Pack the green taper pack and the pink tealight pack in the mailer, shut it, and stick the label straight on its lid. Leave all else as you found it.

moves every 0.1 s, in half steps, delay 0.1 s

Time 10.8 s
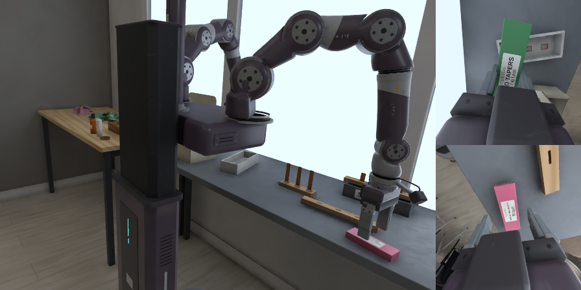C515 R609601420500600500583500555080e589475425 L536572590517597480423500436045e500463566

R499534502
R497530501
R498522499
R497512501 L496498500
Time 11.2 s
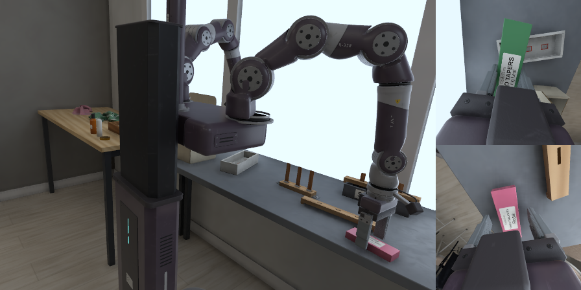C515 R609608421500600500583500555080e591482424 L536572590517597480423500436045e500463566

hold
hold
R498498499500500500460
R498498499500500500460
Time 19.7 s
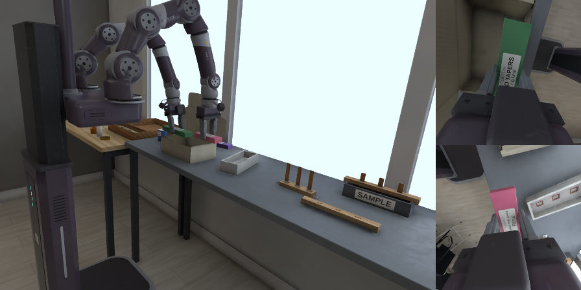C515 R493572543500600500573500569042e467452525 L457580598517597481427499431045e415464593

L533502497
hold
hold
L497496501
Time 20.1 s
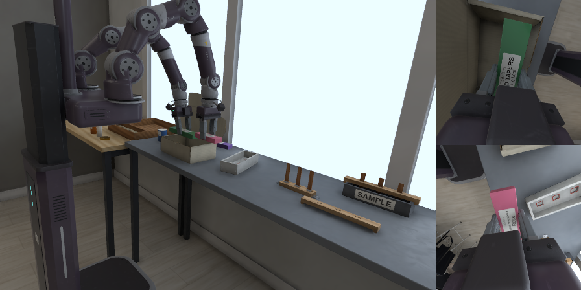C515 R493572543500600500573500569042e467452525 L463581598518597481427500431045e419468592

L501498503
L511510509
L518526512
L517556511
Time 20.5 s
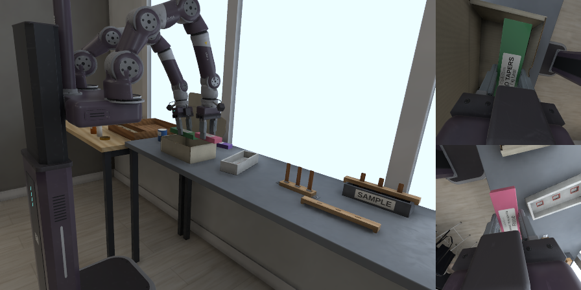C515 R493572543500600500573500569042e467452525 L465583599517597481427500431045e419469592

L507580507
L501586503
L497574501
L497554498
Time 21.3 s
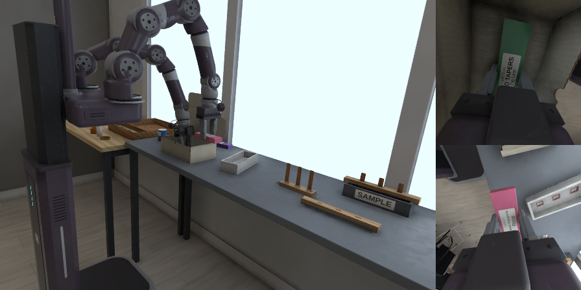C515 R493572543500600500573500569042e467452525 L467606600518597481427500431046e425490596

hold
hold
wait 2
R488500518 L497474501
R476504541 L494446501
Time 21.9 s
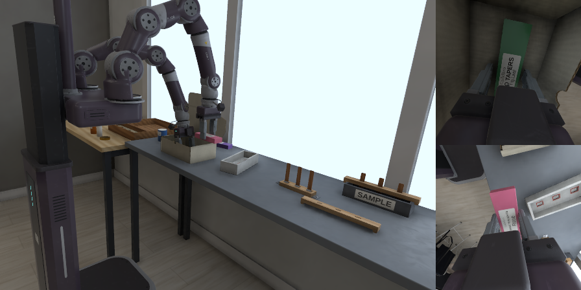C515 R493572543500600500573500569042e467452525 L467607600518597482427501431065e425491596

R460508569 L487412506
R446512594 L475388510501500503500
R439514608 L449382520505500508500
R435514615 L421394530508500510500
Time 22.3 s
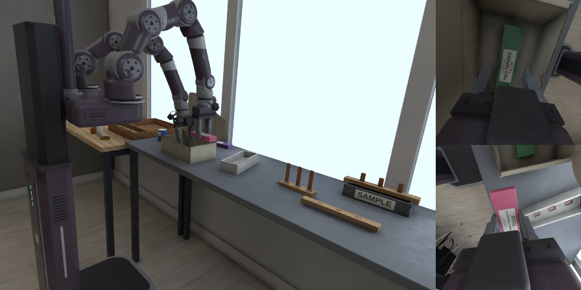C515 R486574556500600499573500569042e462455534 L465591601518597482427501431065e421477595

R435514615 L395422534508500510500
R435514615 L375446536508500510500
R437516612e474522536 L362468530510502511500e440442516
R443514603 L358484520510502511500
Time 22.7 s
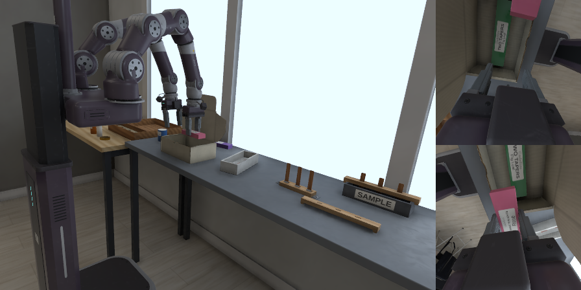C515 R472578580501600499573500569042e454461548 L445574608513598488428501431065e408458596

R455510581 L355494514510500511500
R470506554 L355500511510500511500
R485502526 L357502508508500513500
L368504505508500513500
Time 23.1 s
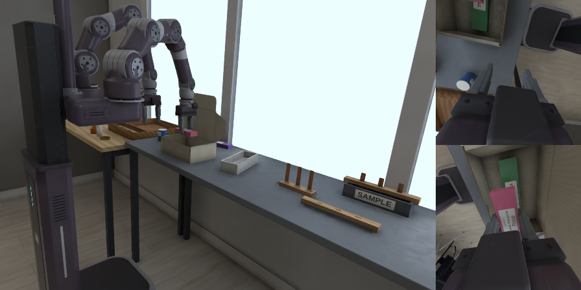C515 R463581597500600499573500569042e447468556 L416572612507600495427501431065e395449599

L396504502508500510500
R501498498 L428504501506500506500
L462504499
L485502497
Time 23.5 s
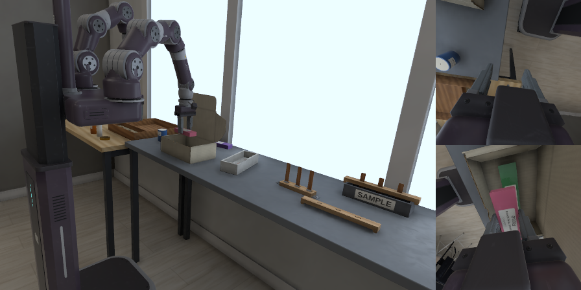C515 R462581598500600500573500569042e447469557 L394573614501600500427501431065e386447602

hold
hold
hold
hold
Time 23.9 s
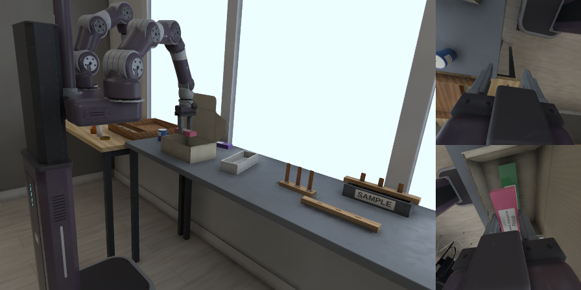C515 R462581599500600500573500569042e447469557 L392573614500600500427500431065e385447603

R500498496
L500500496
R502498497
hold
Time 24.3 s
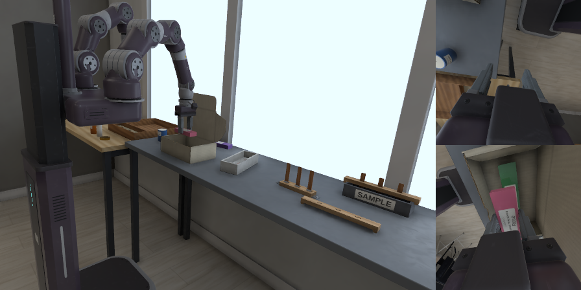C515 R462581598500600500573500569042e447469557 L392573613500600500427500431065e386447603

hold
L499498497
R505506503
R519520515
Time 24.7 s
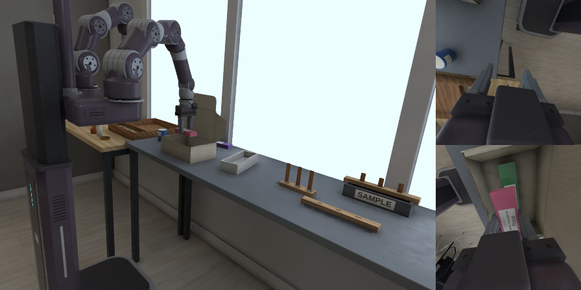C515 R463581598500600500573500569042e447469557 L393573613500600500427500431065e386447603

R523544520
R516574513
R505578503
R501560498
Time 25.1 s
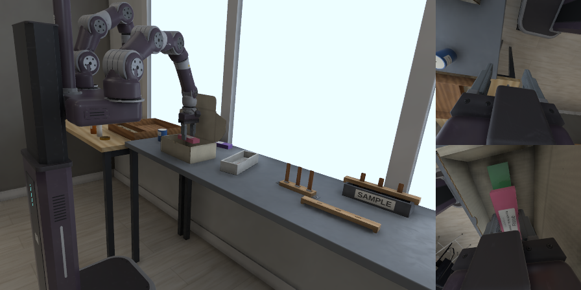C515 R466593602500600499573501569042e450478561 L393573613500600500427500431065e386447603

R499538497
R499526497
R499514497500500500524
R499506497
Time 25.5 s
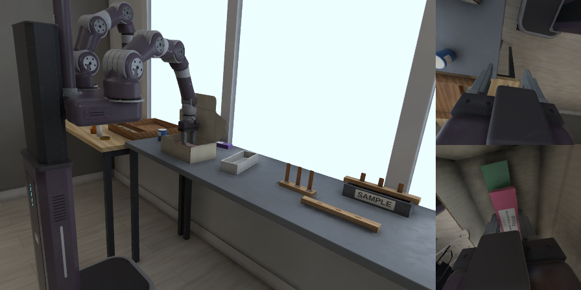C515 R466601602500600500573500569044e451487563 L392573613500600500427500431065e386447603

hold
hold
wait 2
R499478497502500501500 L513494506508500495497
R499452497503500502497 L529490518515500491492
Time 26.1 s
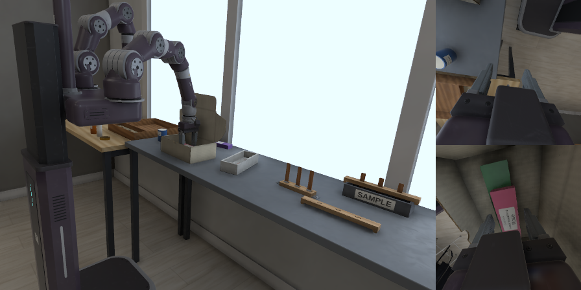C515 R466601602500600499573500569066e451487563 L393573613500600500427500431065e386447603

R502422497509496497500 L549482531525502483500
R506404494517492492492 L565476542533502474493
R519404481530488483500 L575472546535500468500
R532414468539488477500 L579470547533498464500
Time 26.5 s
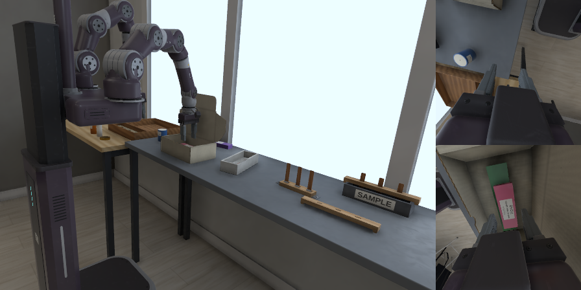C515 R467587602502600507571494570056e450474558 L402570620512598516428520434050e387446600

R547426449542490472494 L582468550534498462494
R563434431538498470500 L589464558539498458500
R573442416535504468496 L587464556534500458495
R580450406528510468500 L577464550523504458500
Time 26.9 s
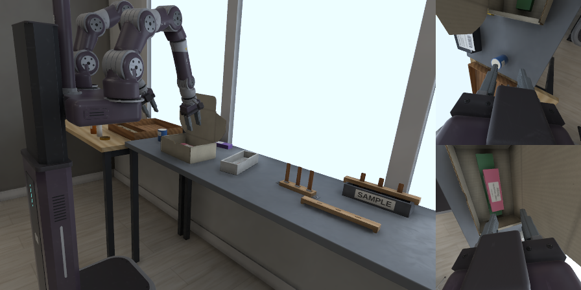C515 R476571592519592535562461568050e450456543 L419564631536585539438553442044e389448598

R581458400523516467496 L559470538507512464500
R582466398518522469500 L536480526491522473500
R576472411515518476500 L522486517481528481500
R566476435515508488500 L515488514478528483500
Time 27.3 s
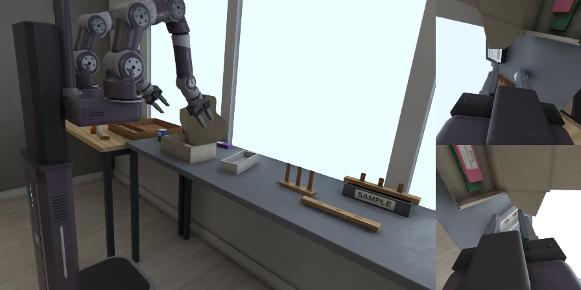C515 R493562573542577548556436552042e454451528 L432558639558570541450571450039e388451603

R551482466518492502500 L516488515476530482500
R535484494520478513500 L517488514474532481500
R524486511520470520500 L517488514472528489500
R521484516521464526500 L515490514469522499500
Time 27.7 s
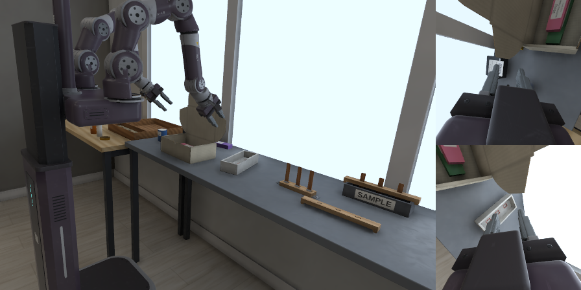C515 R505558565540570559554430546042e463451518 L436556643573567515448569449039e383453613

R522484517518464531500 L512492515470514509500
R522486517510466535500 L512496515471506519500
R521490516498474539500 L513498513474502526500
R519494515481488540500 L513500513473500528500
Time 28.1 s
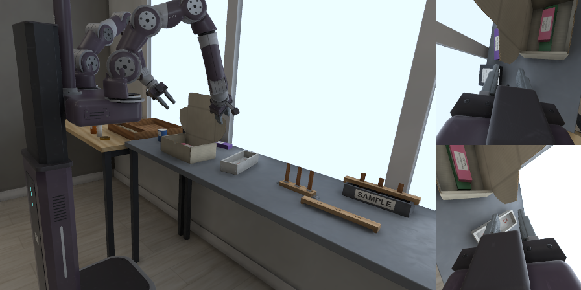C515 R510555569509567574557436551042e475453514 L439554646570571492439554442039e383455618

R518498516469496540500 L513502513472500529500
R516500520463498538500 L513504513468500532500
R515504521461498542500e515518521 L516506513467500533500e529562514
R516508523460500543500e534564546 L517508511468500534500
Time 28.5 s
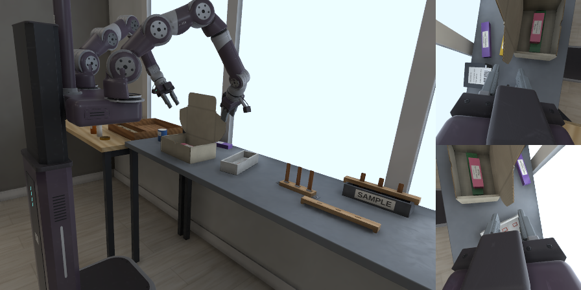C515 R514554573484578560568464564042e481457518 L442555649554581476430527434039e389459621

R512516522463500538500 L517510506475500527500
R506520520475500524500 L519514503486500515500
R496518517491502511500 L513514499494500506500
R495508508498502503500
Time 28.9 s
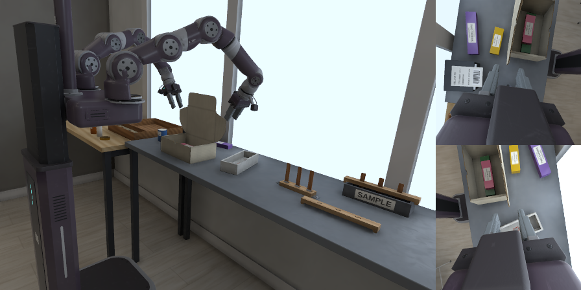C515 R517557578464584540572498569042e487469527 L447558651538584461427501432039e394472624

L498498496
hold
hold
hold
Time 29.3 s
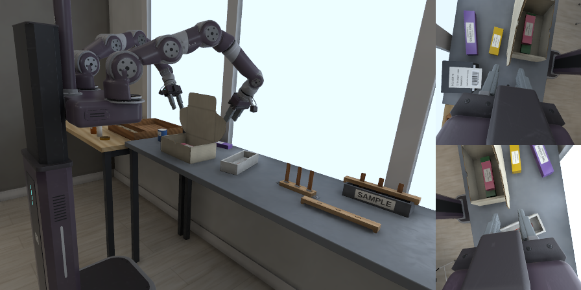C515 R516558579463584539573500568042e487471528 L447559651537584460427500432039e395473625

R498498499 L500498500
L499496502
R497498501
hold
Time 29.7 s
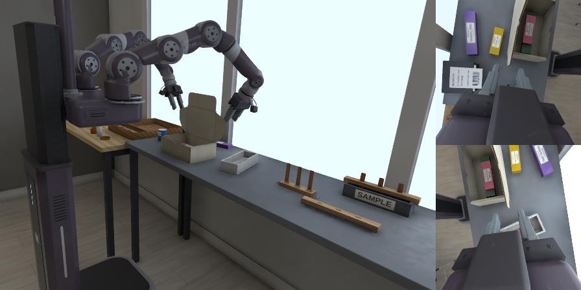C515 R516558579463584539573500568042e487471528 L447559651537584460427500432039e395473625

R498498499
hold
R497500498502500501494 L499502497499500497495
R490514505507500504500 L503514492494500494500
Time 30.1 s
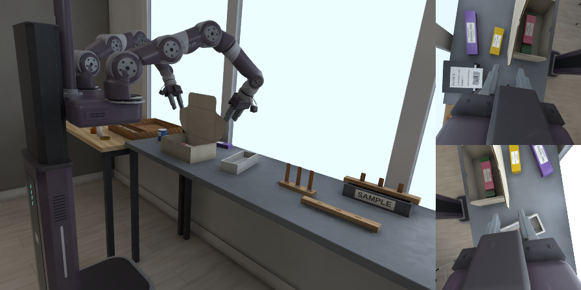C515 R516558579463584539573500568042e487471528 L448558652537584460427500432039e395473625

R481530514511500509490 L507530485488498490492
R474542521515500514500 L514540478484498485500
R471546526518500516488 L520542473483498482487
R475540524517500514500 L520536473485500486500
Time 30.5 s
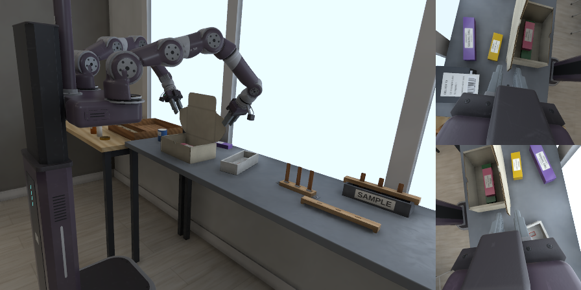C515 R513565583456577546573501569015e489477529 L450565648544576453427500431014e396479627

R478528519512502510492 L517528478490500489493
R486514510 L510514485
R487510506503502502500 L503510488498498499500
R485510505500512500500 L501510487499488502500
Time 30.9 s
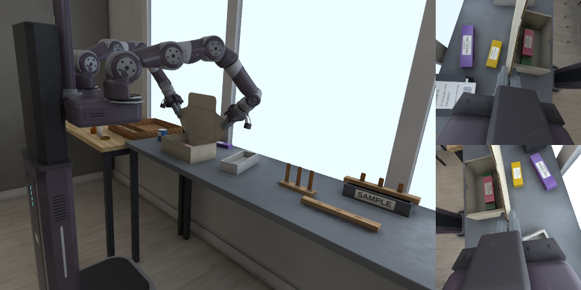C515 R510569585452571552573499568007e491484529 L452569645550570449428501431007e396486629

R480510501499526502500 L499510483499474502497
R472508496499544502500 L493508474499456502504
R466508494500558500500 L490508467499442502500
R463506495497566501500 L491506463501432503500
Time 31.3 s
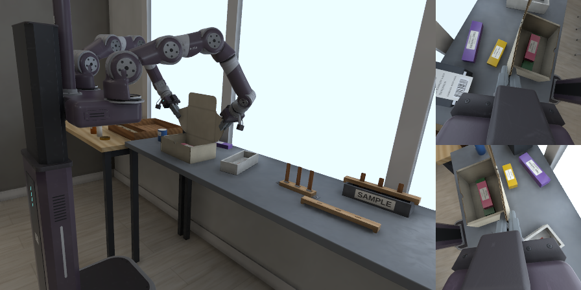C515 R507570584465570563587499549007e490477527 L451569643561570462446501416006e394479627

R462506497497570501500 L492506461501430503500
R462506499497570501500 L493506462501430503500
R462506499497570501500 L495506463498430503500
R465504503497570501500 L499504464498432503500
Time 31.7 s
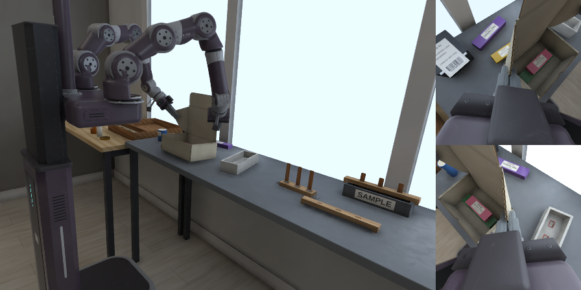C515 R501570583500570572600500501007e482465528 L450570637572570496494501400006e392468617

R467504507497570501500 L503504466499432502500
R470504509497570501500 L505504467501430503500
R472504510497568501500 L506504468501430503500
R474502514498566499500 L511502472501432503500
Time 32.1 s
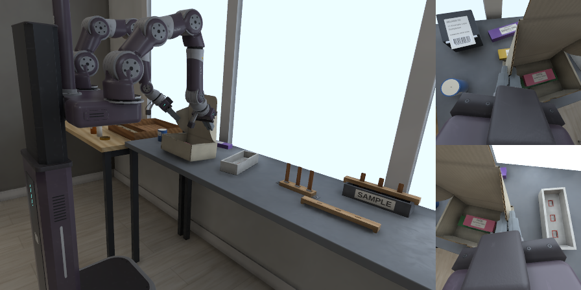C515 R494571585534570563588500452007e469462538 L451570630565570530542500409006e398464602

R477500516498562499500 L514502475501438503500
R481502514500548500500 L510502480500454500500
R486502510501532498500 L505502484501470498500
R488506500508516491500 L499506487508484491500
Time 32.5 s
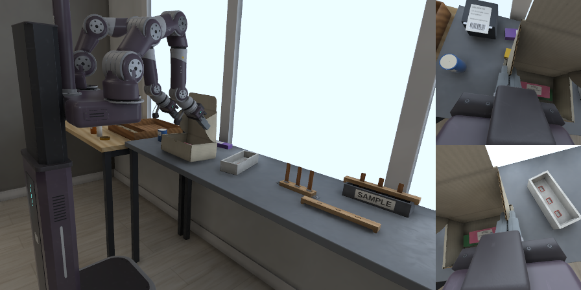C515 R490571587555570545563500423007e454462549 L453570626549570552573500432006e407464587

R488512492515504484500 L493512486515494484500
R484518487521500475500 L486518484521500478500
R483522486526500471500 L483522482525502473500
R482524488528498471500 L483526482528502471500
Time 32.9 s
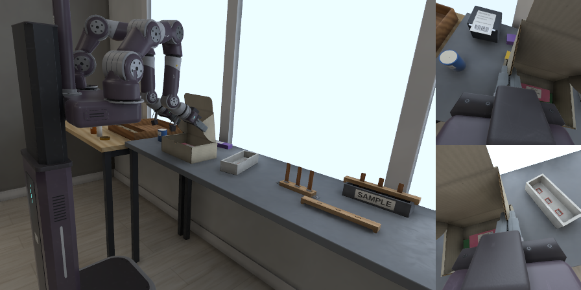C515 R487573585565557550560501420007e450469555 L451573623554557562576498435006e410470584

R482526488527496470500 L484526485528502471500
R487526487525494469500 L484528487529506474500
R488526485522490469500 L486526489529510474500
R492524487520490473500 L485524490527512477500
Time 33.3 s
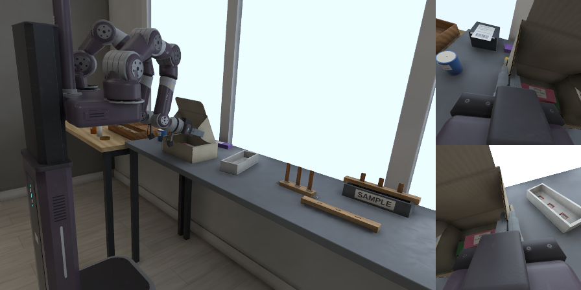C515 R485579582573531560563503422007e447491561 L448578621564531570574497433006e414489581

R492520490515490476500 L488520492523510484500
R493510493509494487500e496542469 L492510495513506492500
hold
L498498496
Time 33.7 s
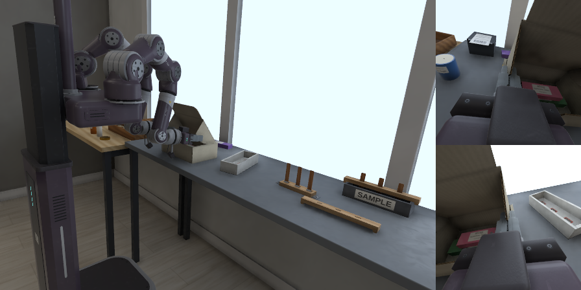C515 R484582581573516566567501426007e448507559 L446582620571516569570499429006e414505582

hold
R500500500500498500514
R501500498498494496500
R502498494493492496517
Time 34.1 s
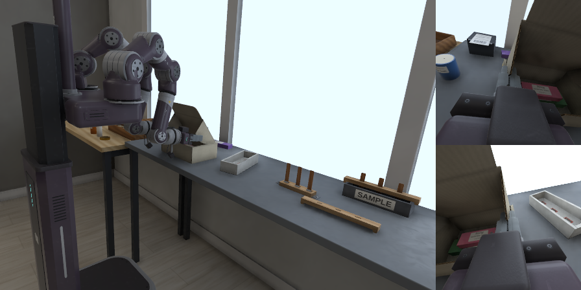C515 R484582580573516567568501426020e447507558 L446582620571516569570499429006e414505582

R495490490487490501500
R485482483478488508507
R474470474464486515500
R467460462455482518504
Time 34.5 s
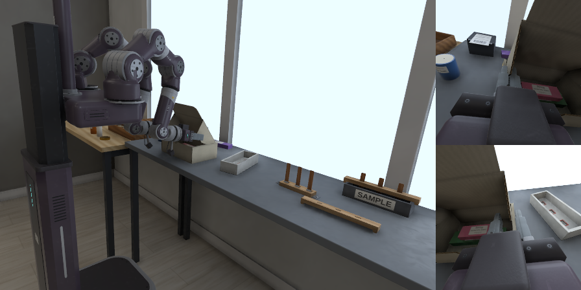C515 R482580578567526570573493432031e451502556 L446582620571516569570499429006e414505582

R475448453458482518500
R491436451465482513507
R502414463470468509500
R503394481473450509507
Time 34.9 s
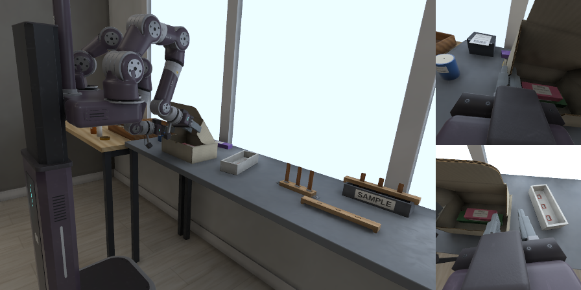C515 R478569569553553567583484447042e457475547 L446582620571516569570499429006e414505582

R494386501474438507500
R486392522472434506506
R488412545472438503500
R491434561472444503505
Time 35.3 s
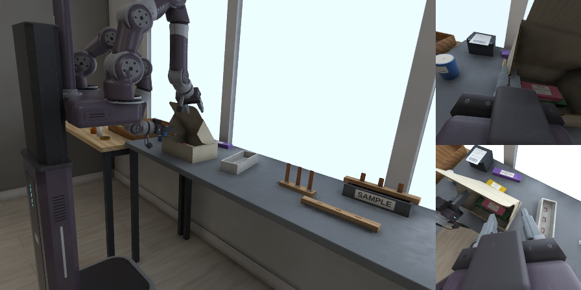C515 R477546571520568571598483490055e455442521 L446582620571516569570499429006e414505582

R495458571475450503500
R500476574477454502506
R497490579479454503500
R491500584478450505508
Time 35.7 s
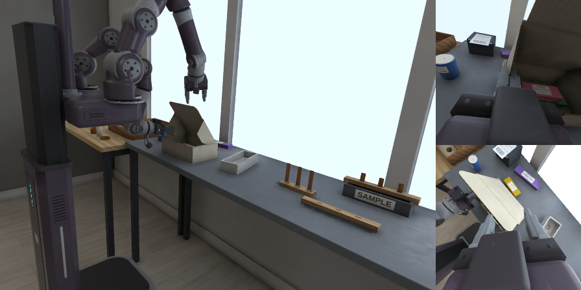C515 R476539586495579560595485527066e451435521 L446582620571516569570499429006e414505582

R482520591475442505500
R476538589472440506500
R463546562478454505500
R454544527487474501500
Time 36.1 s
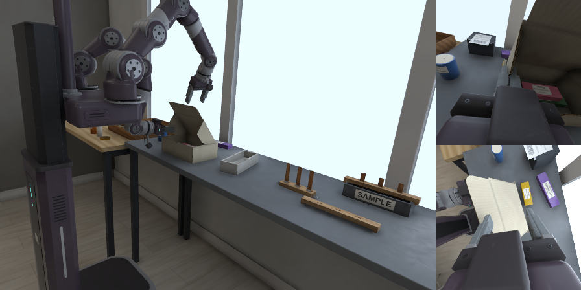C515 R472544605472588538577497564074e457446537 L446582620571516569570499429006e414505582

R454536497497488501500
R464534479
R471540474
R478548479
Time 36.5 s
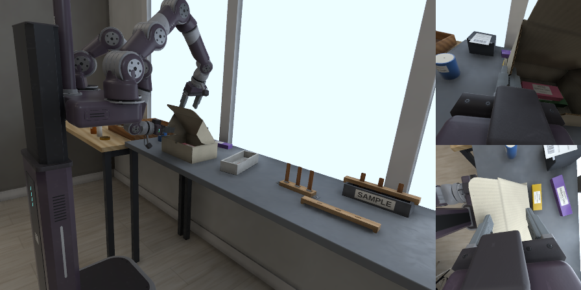C515 R464552604468589532571500570074e456451544 L446582620571516569570499429006e414506582

R484556485
R488556492
R496552500499502502500
R502546504497502505491
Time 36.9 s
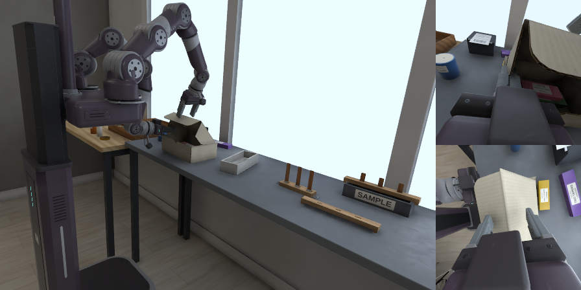C515 R462562602468589532571501570074e457455546 L446582620571516569570499429006e414506582

R506534506500500500500
R507524507507500493500
hold
R500508500
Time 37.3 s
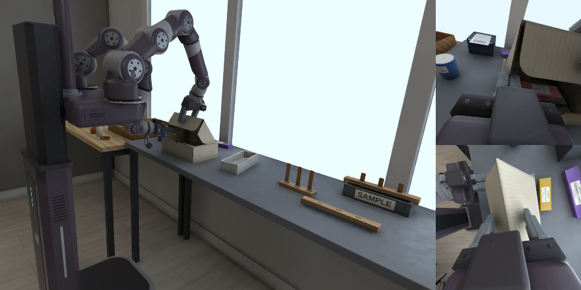C515 R463568603468589533571500570065e459460549 L446582620571516569570499429006e414505582

R500504500501502498497
hold
hold
hold
L494496494501502498514
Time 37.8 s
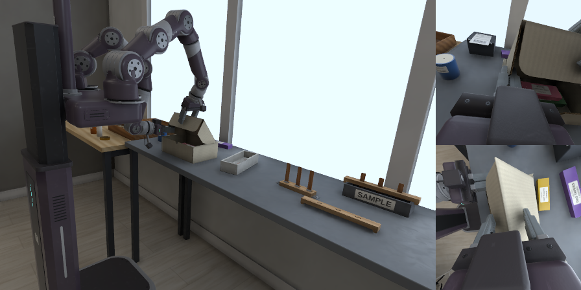C515 R463568604470589533572498570063e459460549 L446582620571516569570499429006e414505582

L489496488501506498515
R497502498500500500500 L475494476500518500500
L463492469499530502500
R498502499 L454486475492534505500
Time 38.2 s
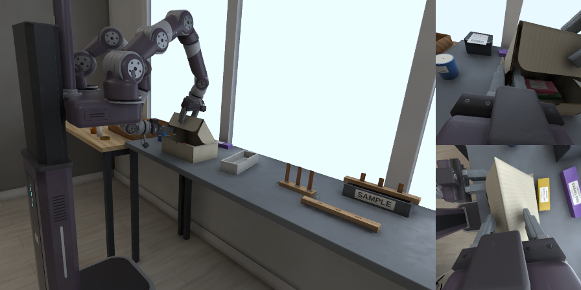C515 R463569603470589534572498570063e459460549 L443581616576516563564499423021e412506584

R498502499501500498496 L453480491484534511500
R497508498507500493500 L456472517474528519500
R493514496516498486492 L457466541468524524500
R492516495521496483500 L452468559472520529500
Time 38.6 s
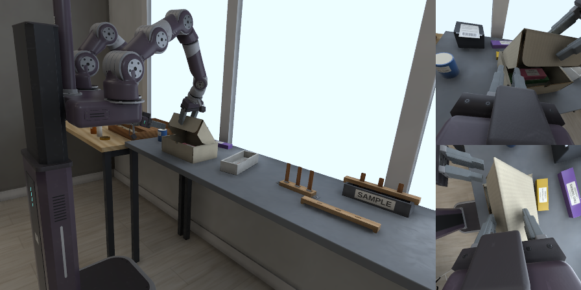C515 R463569604473589537571493570055e459460549 L434577617585531542547493412021e398496603

R494516491520498480497 L452472571484520532504
R494516491520498480500 L480484575513522539500
R493518488520498480496 L514492578540526545506
R493522488521500478500 L539496575553528546500
